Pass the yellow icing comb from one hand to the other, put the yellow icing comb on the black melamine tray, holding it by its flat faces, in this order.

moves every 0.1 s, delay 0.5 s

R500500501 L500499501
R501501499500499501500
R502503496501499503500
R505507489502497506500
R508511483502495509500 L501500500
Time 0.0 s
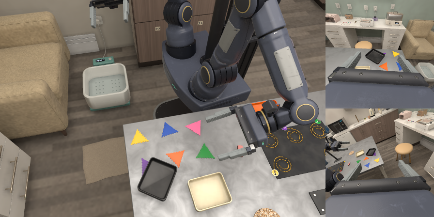C556 R455625423506539408402521502110e509584526 L536646323408536484484502599110e561581390

R510516477503494512500
R510519473504493514500
R512521470505492515500
R511521470505492516500
R512521470505492516500
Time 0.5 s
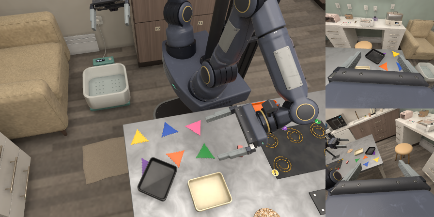C556 R456627420507542409401515500110e508584525 L536646324408536484484502599110e560581391

R512521471505492516500
R512521470504492516500
R512521470504491516500
R511520470505492516500
R511520470505492516460
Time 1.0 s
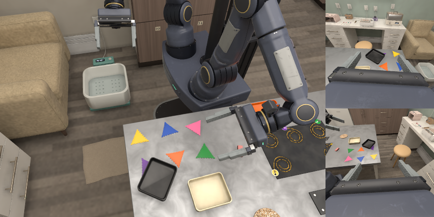C556 R462638404507551414402489486110e501583517 L536646323408536484483502599110e561581390

R511521470504492516460
R510521471504492516460
R511520471505492516500
R511520471505492516460
R511520471504492516460
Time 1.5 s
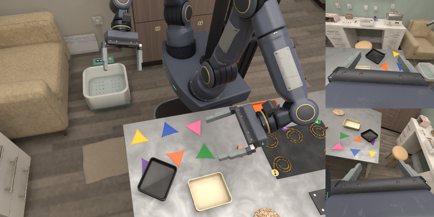C556 R468649388503560420412463469110e495583503 L536646323408536484483502599110e561581390

R510519471504492515460
R510519471504492516460
R510520471505492516460
R510520472505492516469
R508520472504492515500
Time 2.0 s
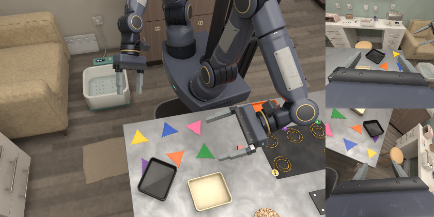C556 R473661371497567425432444453070e495584483 L536646323408536484483502599110e561581390

R505521475503493513500
R502523477503494512500
R500521481503495510500
R497519485502496508500
R497515490501497506500
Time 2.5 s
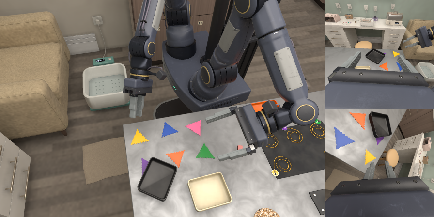C556 R478672355488571430459433439027e503589463 L536646323408536484483502599110e561581391

R497510494
R499504498500500502500
R500501500500500501500
hold
hold
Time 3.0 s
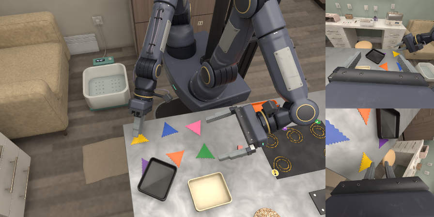C556 R478683344482571433478430432027e509597447 L536646323408536484483502599110e561581391

hold
hold
hold
R500498502
hold
hold
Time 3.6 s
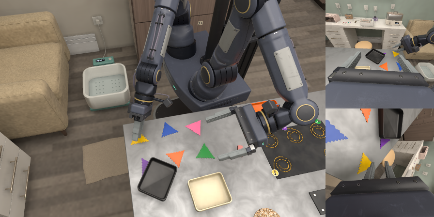C556 R478685343480571433480430431027e510600444 L536646323408536484484502599110e561581391

hold
R500502501
R500506501
R500511501
R500513501
R500512502
R501509501
R501506501
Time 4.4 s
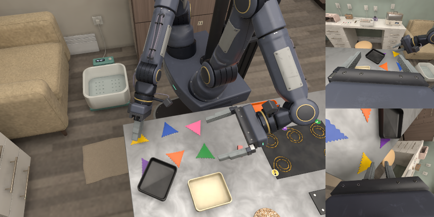C556 R478686343480571433480430431027e509600445 L536646323408536484484502599110e561581391

R501504501
hold
hold
hold
R500503503
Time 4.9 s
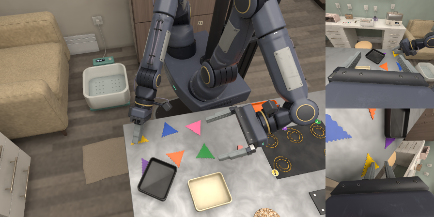C556 R478691343480571433480430432027e508602442 L536646323408536484484502599110e561581391

R500504506
R499504511500499499500
R498504516501498499500
R496504521501498500500
R496505523501497500500
R496505524
R496505523502498500500
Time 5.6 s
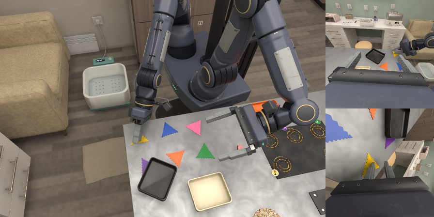C556 R478691343480571432480429432026e508602442 L536646323408536484484502599110e561581390

R496505521502498500500
R497504518502498500500
R497504514
R498504510501499500500
R499504506
